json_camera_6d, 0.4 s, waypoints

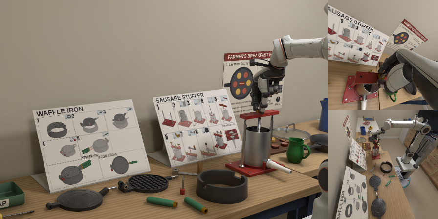R 386 -8 1919, -4 96 26, -14 -27 95, 18, tips 21 44 176, 34 83 178, 8 83 178, -14 61 79, -31 59 72. Base. Camera 691, 4 -97 -24
{"arm": {"position": [0.386, -0.008, 1.919], "rotation": [-0.989, 0.002, -0.145, -0.141, -0.266, 0.954], "gripper": 0.018, "thumb": [0.021, 0.044, 0.176], "index": [0.034, 0.083, 0.178], "middle": [0.008, 0.083, 0.178], "ring": [-0.014, 0.061, 0.079], "little": [-0.031, 0.059, 0.072]}, "base": [0.000, 0.000, 0.000]}

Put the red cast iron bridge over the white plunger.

{"arm": {"position": [0.386, 0.000, 1.921], "rotation": [-0.989, -0.001, -0.146, -0.140, -0.276, 0.951], "gripper": 0.003, "thumb": [0.023, 0.065, 0.169], "index": [0.032, 0.070, 0.173], "middle": [0.008, 0.073, 0.173], "ring": [-0.014, 0.061, 0.079], "little": [-0.030, 0.059, 0.072]}, "base": [0.000, 0.000, 0.000]}
